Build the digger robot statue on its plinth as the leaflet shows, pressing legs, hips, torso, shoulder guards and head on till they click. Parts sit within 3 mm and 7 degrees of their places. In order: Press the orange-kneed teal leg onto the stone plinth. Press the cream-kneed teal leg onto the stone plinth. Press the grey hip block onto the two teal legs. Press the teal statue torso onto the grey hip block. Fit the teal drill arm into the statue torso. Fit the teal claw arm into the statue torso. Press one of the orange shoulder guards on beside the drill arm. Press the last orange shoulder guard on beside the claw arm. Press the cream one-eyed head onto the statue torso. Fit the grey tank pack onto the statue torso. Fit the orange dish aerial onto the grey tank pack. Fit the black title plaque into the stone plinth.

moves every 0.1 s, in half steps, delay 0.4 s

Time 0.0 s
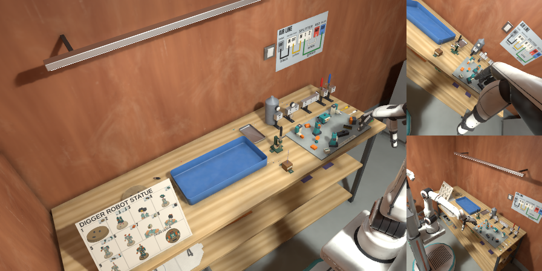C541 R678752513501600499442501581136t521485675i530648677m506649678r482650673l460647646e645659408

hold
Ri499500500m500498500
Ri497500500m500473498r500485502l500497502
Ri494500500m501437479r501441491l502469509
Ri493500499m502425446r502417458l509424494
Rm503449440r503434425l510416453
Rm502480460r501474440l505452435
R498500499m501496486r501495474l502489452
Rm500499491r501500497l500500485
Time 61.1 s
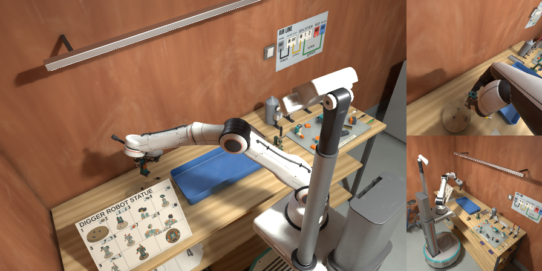C541 R394753502459591509547512588007t523547676i523585678m509564589r486561580l469559572e510669442

R475564492
R489548495
R498532499
R500514500
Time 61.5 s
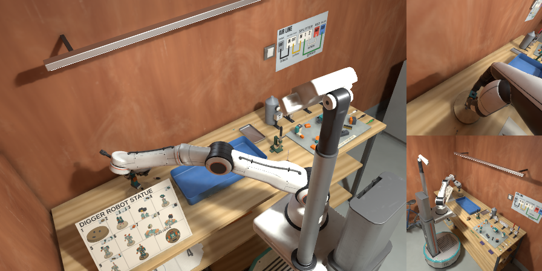C541 R380769497460591511552512585007t523547676i523585678m509564589r486561580l469559572e495693441

hold
R504498500
hold
Rt501520494
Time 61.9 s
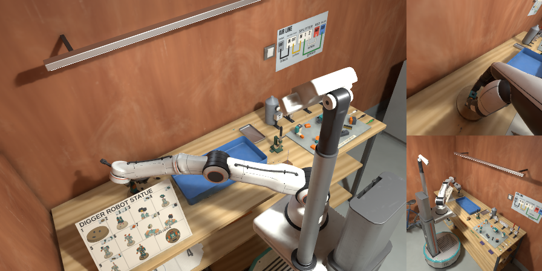C541 R377779496459590512552512585007t523547676i523585678m509564589r486561580l469559572e491704440

hold
hold
R504494500
hold
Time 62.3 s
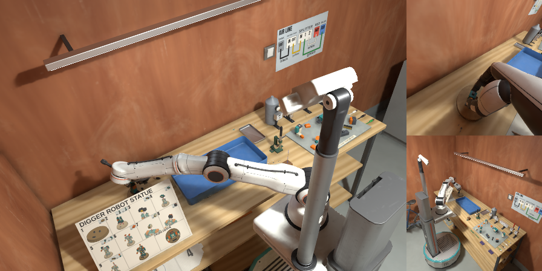C541 R377780496459590512552513585007t523547676i523585678m509564589r486561580l469559572e491704441

hold
hold
hold
hold
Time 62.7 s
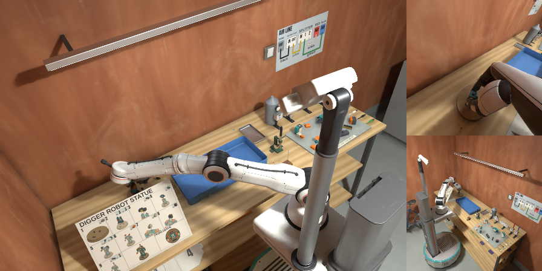C541 R377780496459590512551513585006t522547676i523585678m509564589r486561580l469559572e492703441

hold
R502498501502502496500
R500502500505504493500
R501508498506504492500
R503508497505502493500e487602494
R507508499
R507506499
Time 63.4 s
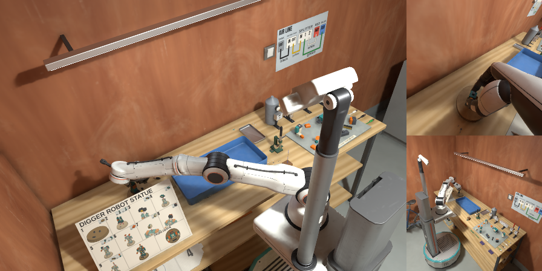C541 R377779496461591513553511584006t522547676i523585678m509564589r486561580l469559572e491706441

R504504500
R504506500
R504508500
R504508500
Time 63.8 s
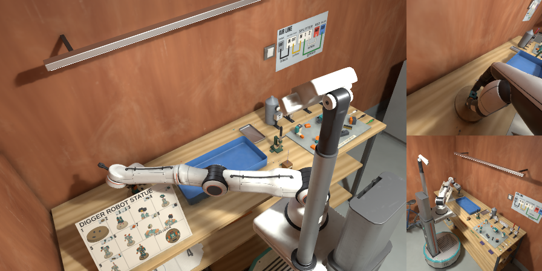C541 R377782496464592516554506584006t522547676i523585678m509564589r486561580l469559572e489722440

R504504500
R504502500
hold
hold
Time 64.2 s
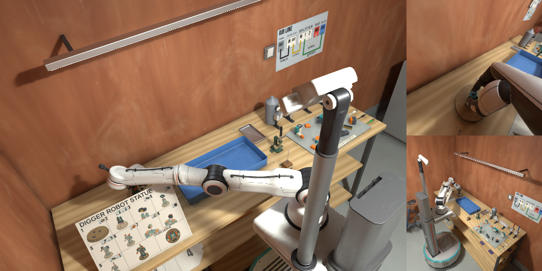C541 R377784496464592516554506584006t522547676i523585678m509564589r486561580l469559572e489722440

hold
Rt504525492i504474490
R505498498t504526491i504473489
R505502498t503528491i504472489
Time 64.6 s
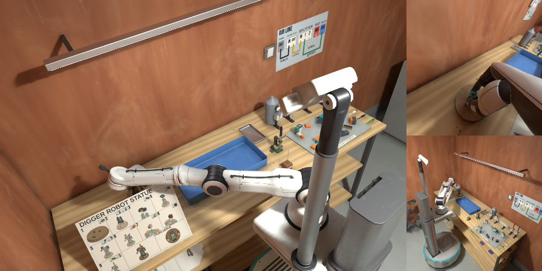C541 R377785496464592516554507584006t522547676i523585678m509564589r486561580l469559572e489722440

R505504498
R505506498
R505510498
R505514498
R507516499
R507520499
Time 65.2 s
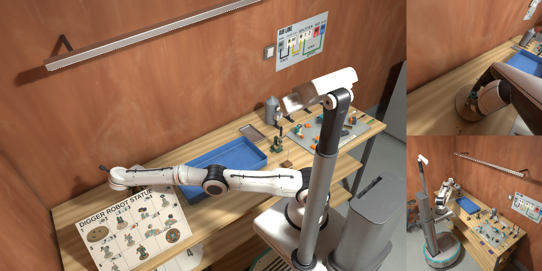C541 R377785496464592516554506584006t522547676i522585678m509564589r486561580l469559572e489721440

R505522498
R505524498
hold
hold
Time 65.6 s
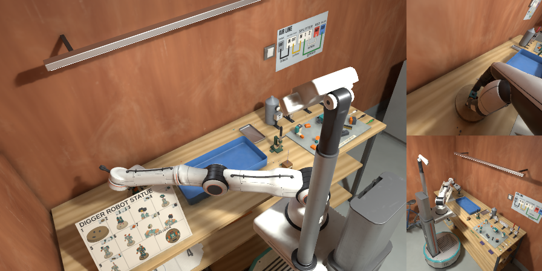C541 R377785496463592517554506584006t523547676i522585678m509564589r486561580l469559572e489721440

R508516497
R508508497
R507500499
R507496499
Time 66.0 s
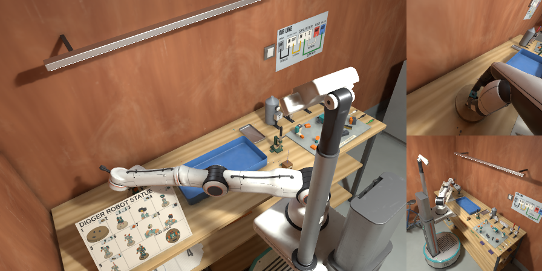C541 R377786496463591517554506584006t523547676i522585678m509564589r486561580l469559572e488723440

R508494497
hold
Rt502528490
R505496498500502500500
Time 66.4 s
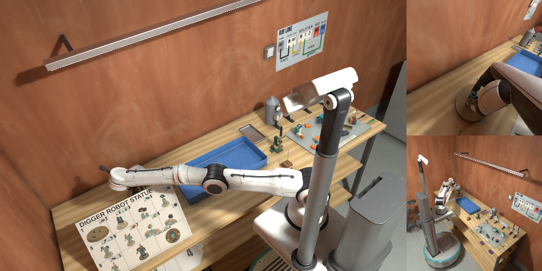C541 R377785496464592516554506584006t523547676i522585678m509564589r486561580l469559572e489720440

hold
hold
hold
Rt502521493i504478492
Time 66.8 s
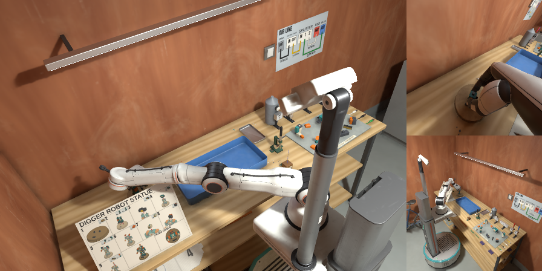C541 R377785496464592516554506584006t523547676i522585678m509564589r486561580l469559572e489718440

R504496500t500507498i501492498e499516502
Rt500499500i500501500
Rt500499500
Rt500499500i499501500e499528497
R504498500t500498500i499502500
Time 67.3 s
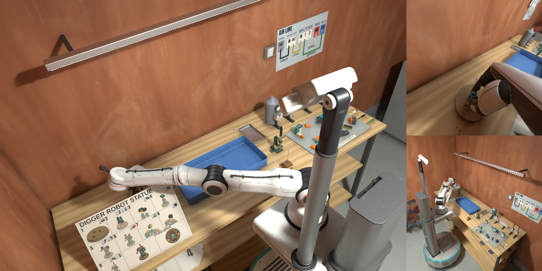C541 R377785496464592516554506584006t522547676i522585678m509564589r486561580l469559572e488722440

Rt500495500i499505500m500499502r500499502l500499502
Rt500491500i500510500m500500503r500498506l500499504
Rt500493500i500507500m500498510r500498505l501498504
Rm500499506r500498509l502496505
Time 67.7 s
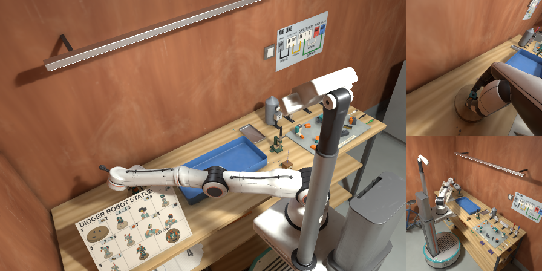C541 R377785496464592516555506584010t522545677i522588678m509564589r486561580l469559572e488726440

Rm499499509l501498505
Rm499500507r500499506
Rm499500507l501500503
Rr500500502l501500503
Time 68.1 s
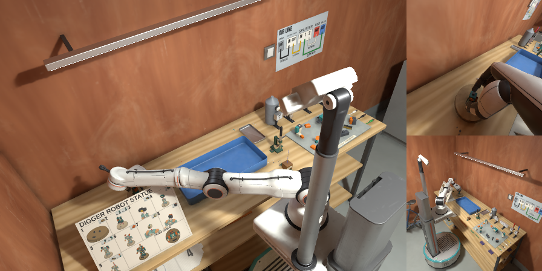C541 R377785496464592516555506584022t522537677i522597678m510563594r486559585l469558576e488727440

Re500510500
Rl500500502
R504494500
R504482500l500500501
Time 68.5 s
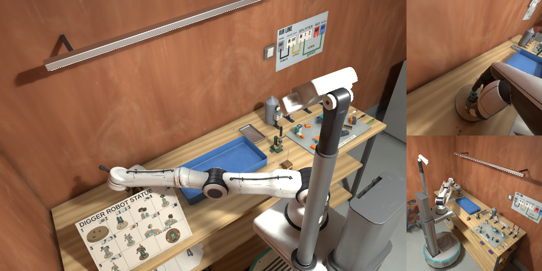C541 R377785496464592516555506584022t522536677i522597678m509561604r486557593l470555582e488727440

R505474498t500499500i499500500
R507480499
hold
hold
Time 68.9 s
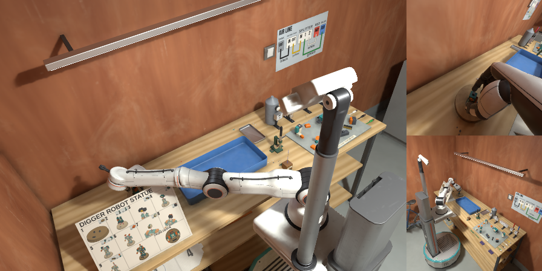C541 R377785496464592516554506584022t522536677i522597678m509561605r486557594l470555584e488727440

hold
hold
Ri500500499
hold
hold
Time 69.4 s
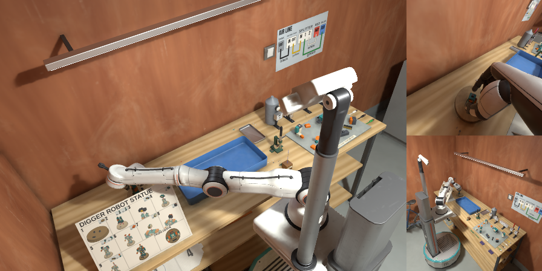C541 R377782496464592516555506584023t521535676i521598678m509561605r486557594l470555585e488724440

R505494498i500501500
R507488499
R514474497t500504500i500498500m500500499r500500499l500500499e509406500
R523460497t500500501i499500500m500501500r499500500l501500500
R538438499500498500500t500503500i500498500m500500499l501500500
R545430502498496499500t500498500i500501500m500500501r500500501
R551438509499492497500
R560452513500490496500
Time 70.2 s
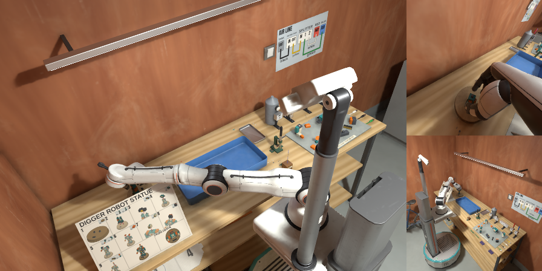C541 R377780496465592516555506584022t521536676i522598678m509562605r486557593l470555584e489718439

R567462516500488496500i499500500
R579464519499486497500
R589466521497484497500
R598468525498482495500
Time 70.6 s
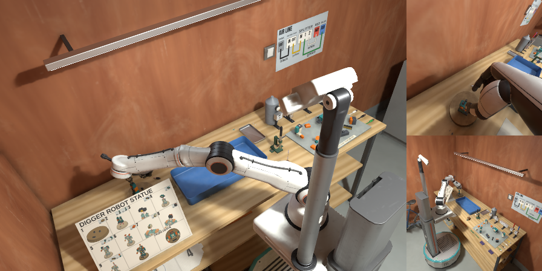C541 R386767496464592515551506586023t521536677i522598678m509562605r486557594l470555585e497689439

R610472528499478493500
R620474530499476493500
R622476531499478493500
R620480530501478494500
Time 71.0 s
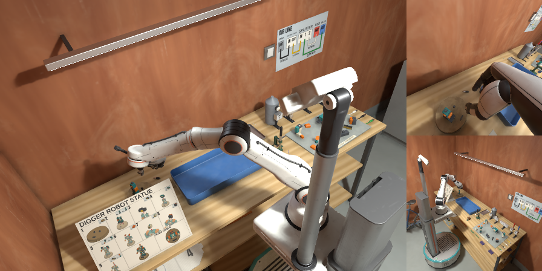C541 R402760500464593510541506591024t521535677i521598678m509562606r486557594l470555585e512667440

R619482532501476492500
R621482533501476492500
R619484532501476494500
R622488531501476494500
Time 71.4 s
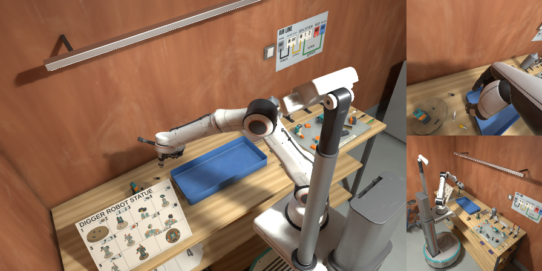C541 R427754506466594503525506597024t521535677i521598678m509562606r486557594l470555585e534650441

R620488530501478494500
R615490530501478494500
R609492530501478494500
R597494527502480494500
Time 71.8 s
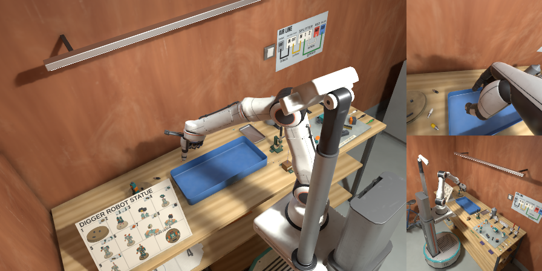C541 R453751513470595497506504600024t521535677i521598678m509562606r486557594l470555585e555641438

R584494521502484494500
R575496519502486494500
R566496518502486496500
R561498515500488496500
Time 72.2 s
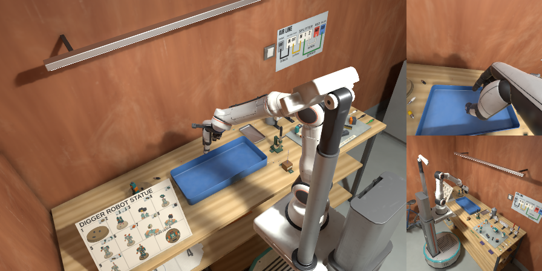C541 R478750519474596493488504599024t521535677i521598678m509562606r486557594l470555585e571638431

R559498515502488496500
R547498512502490496500
R524498506
hold
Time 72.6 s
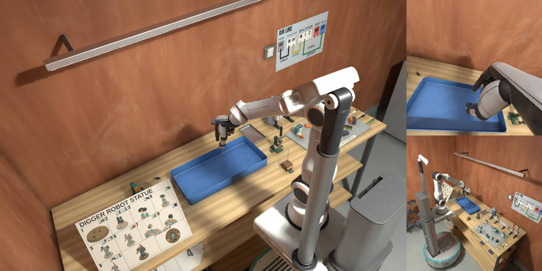C541 R495749523478597491476503597024t521535677i521598678m509562606r486557594l470555585e577637426

hold
hold
hold
hold
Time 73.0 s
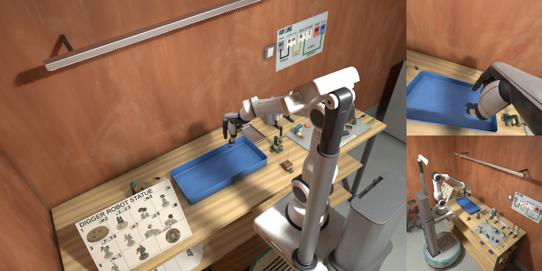C541 R504749525480597490470503595024t521535677i521598678m509562606r486557594l470555585e578637423

R501502498
hold
hold
hold
R525498507500494500500
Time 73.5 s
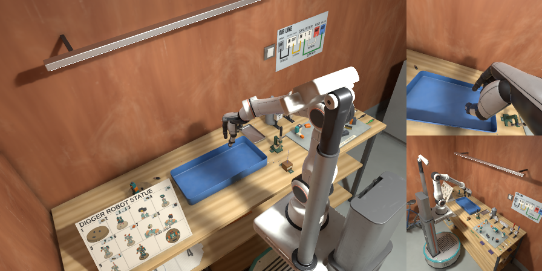C541 R504749525480598490470504595024t521535677i521598678m509562606r486557594l470555585e578637423

R551498513501488498500
R563498516503488499500
R565498517503488499500
R573500518502486496500
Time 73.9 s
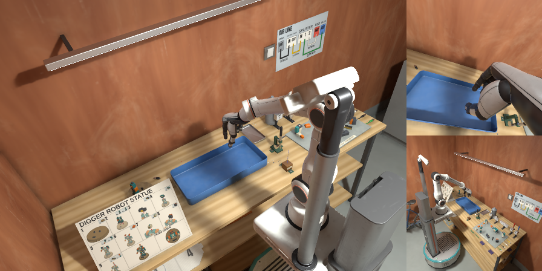C541 R504749525480598490470504595024t521535677i521598678m509562606r486557594l470555585e578637423

R576502520502484496500
R586502522502480496500
R594502523502480494500
R605504528502478494500
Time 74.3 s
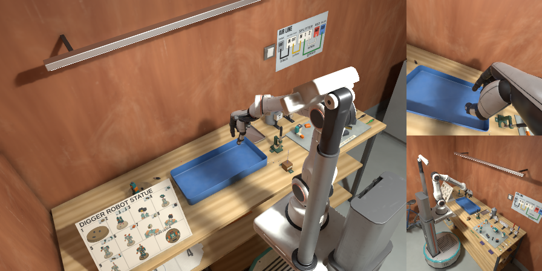C541 R516749528482598490462503592024t521535677i521598678m509562606r486557594l470555585e578637421

R614506530502476494500
R617508531502474494500
R620508530503474493500
R621510528503474493500
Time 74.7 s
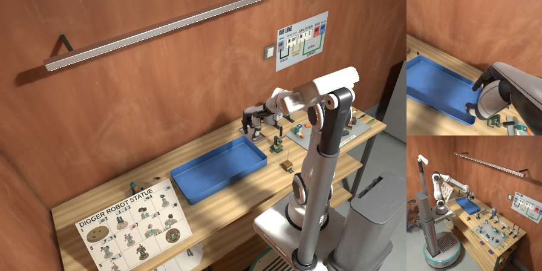C541 R534749533485598489450502587024t521535677i521598678m509562606r486557594l470555585e577637423

R621512528502474494500
R621514528502476494500
R619516527502476494500
R617518527503474493500
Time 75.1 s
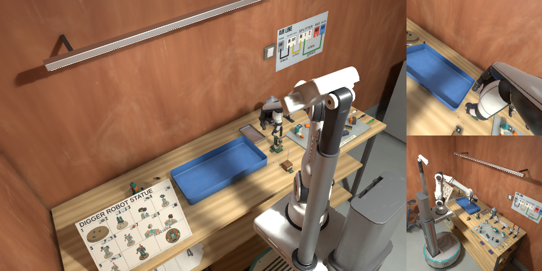C541 R560750539490599490435501576024t521535677i521598678m509562606r486557594l470555585e578638435

R619518527503474493500
R617520527502474494500
R616524529504476495500
R616528529504476495500
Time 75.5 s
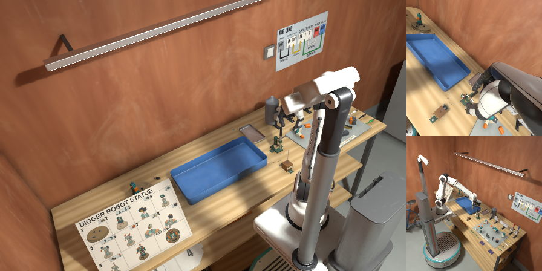C541 R586753545494599492422500562024t521535677i521598678m509562606r486557594l470555585e586641450

R615530526502474494500
R613536525502476496500
R609542525503476497500
R599550523504478495500
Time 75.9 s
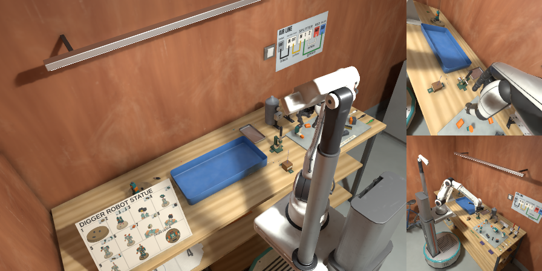C541 R612757552497600495411500546024t521535677i521598678m509562606r486557594l470555585e599649464

R583552519502482494500
R558552512502488496500
R538550508502492496500
R518538503
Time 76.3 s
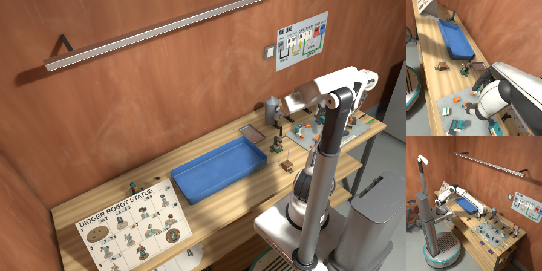C541 R637764558498600498404499529024t521535677i521598678m509562606r486557594l470555585e614664477

R504522502
R500508500
R498502499
hold
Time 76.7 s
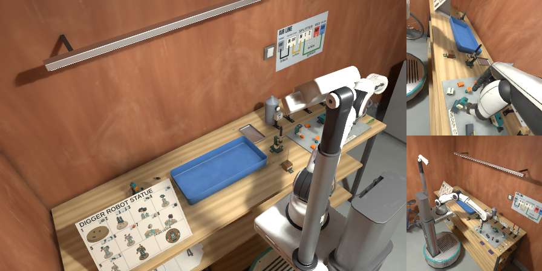C541 R651776561498600500402499519024t521535677i521598678m509562606r486557594l470555585e624678484

hold
hold
hold
hold
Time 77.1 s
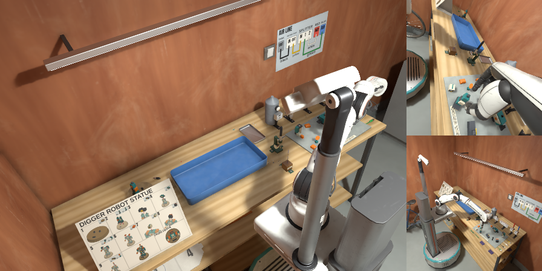C541 R652779562500600500402500519024t521535677i521598678m509562606r486557594l470555585e624680485

R496496498
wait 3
R494510493
R491520492
R491528492500498500500
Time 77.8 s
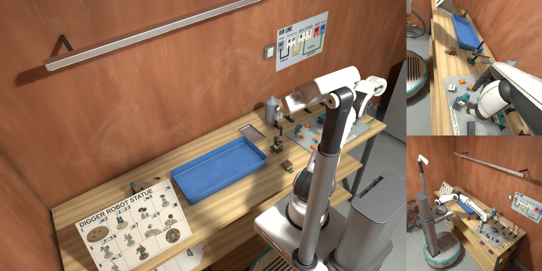C541 R652779562500600500402500519024t521535677i521598678m509562606r486557594l470555585e624679485

R492528492
R493528495
R498522499t500503500i500498500
R498516499t500506500i500496500
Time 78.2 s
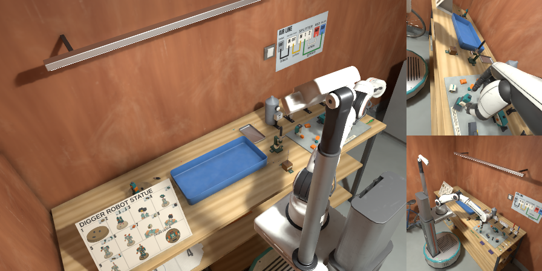C541 R651781561500600500402500519024t521535677i521598678m509562606r486557594l470555585e624679485

R499508497
R499502497t500505500i500496500
Rt500504500i500496500
Rt500504500i500496500
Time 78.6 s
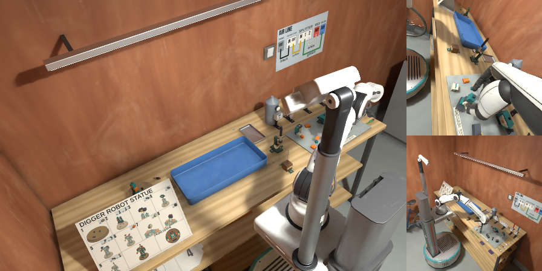C541 R650787560500600500402500518023t522536677i521598678m509562606r486557594l470555585e624681486

Rt500505500i500496500
Rt500505500i500495500
Rt500505500i500495500
Rt499505500i500495500
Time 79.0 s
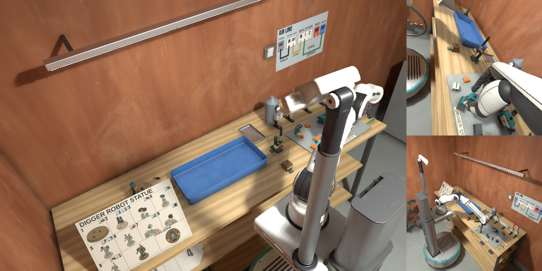C541 R650788560500600500402500518014t522542677i522594678m509562606r486557594l470555585e625682486

Rt500501500i500499500
Rt500509497i501491497m500500498r500500498l500500499
Rt501517494i502483494m500499495r500500496l500500496
Rt502523492i503478492r500500496l501501496
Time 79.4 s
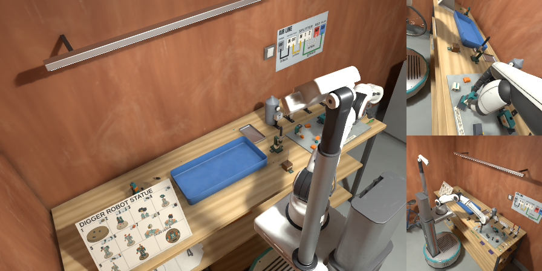C541 R650788560500600500402500518006t522547677i522588678m509562606r486557594l470555585e625681486

Rm500500495r500500496l501501496
R498496499m500500495r500500496l501501496
R498486499r500501496
R499470497m500500496r500501496l500501497
R499448497m500500496r500501496l500501497
